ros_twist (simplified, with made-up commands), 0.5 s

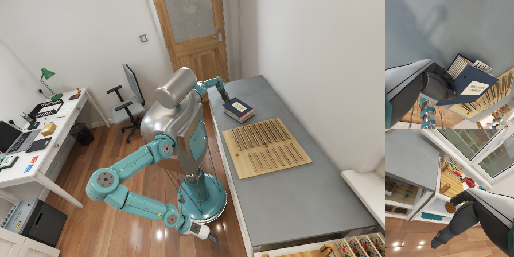R 323 -467 163, 0 0 -100, 100 0 0, 96, tips 15 -12 123, 21 106 124, 4 106 125. L 156 615 81, 66 -75 -4, 3 -2 100, 13, tips 15 -33 124, 22 -61 125, 4 -61 125. Base. Camera 549 -661 1076, -40 61 -68, 91 37 -20

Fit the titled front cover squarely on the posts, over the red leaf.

right_twist: {linear: {x: 0.000, y: 0.000, z: 0.000}, angular: {x: 0.00, y: 0.00, z: 0.00}}
right_gripper: {position: 0.096}
right_thumb: {thumb_x: 0.000, thumb_y: 0.000, thumb_z: 0.000}
right_index: {index_x: 0.000, index_y: 0.000, index_z: 0.000}
right_middle: {middle_x: 0.000, middle_y: 0.000, middle_z: 0.000}
left_twist: {linear: {x: -0.041, y: 0.021, z: 0.013}, angular: {x: 0.00, y: 0.00, z: 0.00}}
left_gripper: {position: 0.013}
left_thumb: {thumb_x: 0.000, thumb_y: 0.000, thumb_z: 0.000}
left_index: {index_x: 0.000, index_y: 0.000, index_z: 0.000}
left_middle: {middle_x: 0.000, middle_y: 0.000, middle_z: 0.000}
cmd_vel: {linear: {x: 0.000, y: 0.000}, angular: {z: 0.000}}
